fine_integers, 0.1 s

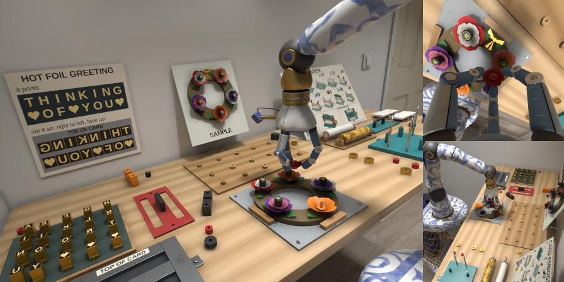R 432 26 84, 1 -1 -100, 12 -99 1, 37, tips 0 -27 146, 23 13 147, -22 13 146. Base. Camera 54 457 344, 83 -45 -32, -50 -86 -9
43157,2556,8380,31263,1885,166,3651,0,-2678,14601,2317,1312,14652,-2200,1261,14631,0,0,0

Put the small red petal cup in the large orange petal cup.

38021,3617,8659,31338,794,34,3292,0,-2565,14626,2064,1245,14640,-1993,1117,14571,10,-4,-1
